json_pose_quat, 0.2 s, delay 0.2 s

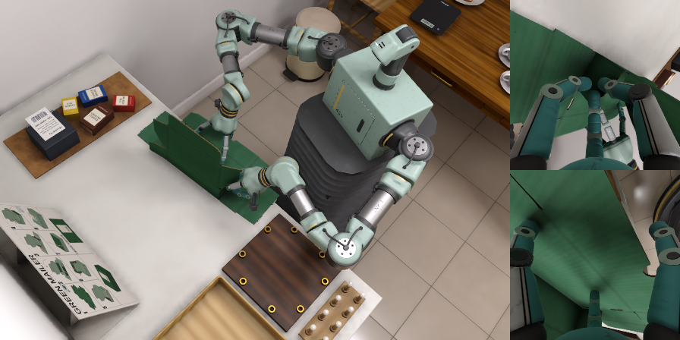R 449 -233 0, 32 10 -94, -70 69 -16, 142, tips 0 -84 146, 71 41 146, -71 40 146. L 495 -30 60, 42 -44 -79, 89 2 45, 10, tips 0 13 146, 12 -7 147, -10 -7 146. Base. Camera 953 569 1489, -33 -38 -86, -86 50 11
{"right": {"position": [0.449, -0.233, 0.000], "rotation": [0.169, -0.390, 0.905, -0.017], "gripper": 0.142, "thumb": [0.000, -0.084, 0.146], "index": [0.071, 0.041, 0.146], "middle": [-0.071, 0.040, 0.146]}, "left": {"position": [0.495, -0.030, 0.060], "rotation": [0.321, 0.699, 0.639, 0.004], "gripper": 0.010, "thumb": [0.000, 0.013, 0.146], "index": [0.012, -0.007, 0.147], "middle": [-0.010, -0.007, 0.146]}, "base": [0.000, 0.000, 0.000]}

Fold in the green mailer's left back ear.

{"right": {"position": [0.447, -0.231, 0.013], "rotation": [0.001, -0.402, 0.916, -0.001], "gripper": 0.133, "thumb": [0.000, -0.078, 0.148], "index": [0.071, 0.041, 0.147], "middle": [-0.061, 0.044, 0.149]}, "left": {"position": [0.470, -0.025, 0.106], "rotation": [0.306, 0.706, 0.639, 0.005], "gripper": 0.072, "thumb": [0.000, 0.052, 0.144], "index": [0.036, -0.021, 0.146], "middle": [-0.037, -0.022, 0.146]}}
